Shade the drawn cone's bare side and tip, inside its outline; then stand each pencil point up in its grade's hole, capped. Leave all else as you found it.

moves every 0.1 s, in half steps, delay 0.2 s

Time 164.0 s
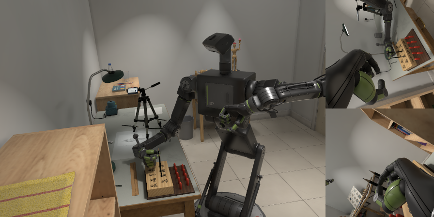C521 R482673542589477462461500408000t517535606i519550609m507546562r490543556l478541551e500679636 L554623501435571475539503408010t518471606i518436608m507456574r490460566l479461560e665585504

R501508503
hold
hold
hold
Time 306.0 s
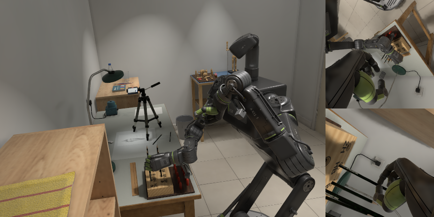C521 R467672525429523566432500427000t518537606i519552608m506545563r490543556l478542551e529666586 L522598474410539522456431443010t518471606i518436608m507456574r490460566l479461560e592616426

hold
L507502503512490497500
R501500503 L514508502526480492500
L521514497535470488500
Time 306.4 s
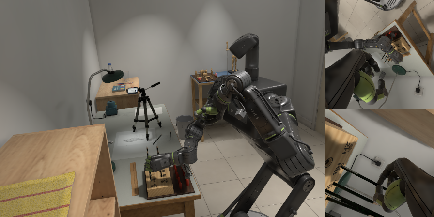C521 R467673525429523566432500427000t518537606i519552608m506545563r490543556l478542551e530666586 L522598474410539521457434439010t518471606i518436608m507456574r490460566l479461560e593616425

L527516495540464486500
L530520492542460482500
L531522491542458478500
R501500503 L528520489539458474500
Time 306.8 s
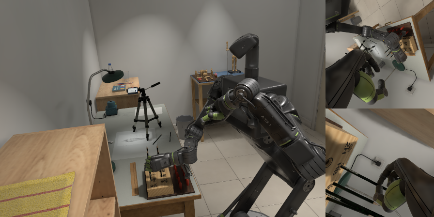C521 R467673525429523566432500427000t518537606i519552608m506545563r490543556l478542551e530666586 L528603472411545509471459413010t518471606i518436608m507456574r490460566l479461560e608618424

L524520487534462470500e579464502
L520518485531466468500
L517516488525472470500
L513512491518480476500
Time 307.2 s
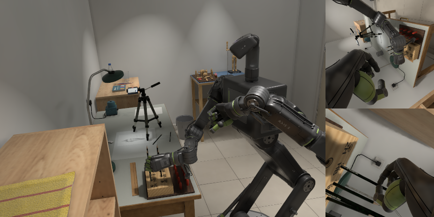C521 R467673525429523566432500427000t518537606i519552608m506545563r490543556l478542551e530667586 L534608468422563498493489401010t518471606i518436608m507456574r490460566l479461560e625612424

L508508493511486481500
L504502497505492489500
L501498503
L500498504500500500500
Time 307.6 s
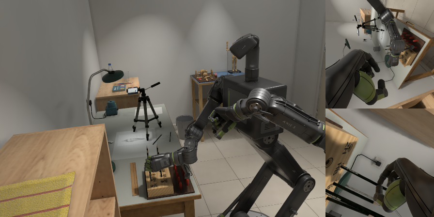C521 R467673525429523566432500427000t518537606i519552608m506545563r490543556l478542551e530667586 L536611466433574497504499400010t518471606i518436608m507456574r490460566l479461560e627610424

hold
Rt502508496i502491493
Rt500503499i500497498
R503496499500502500500t500499500i500501500
R513478482496504498500t500496500i500503500e495484473
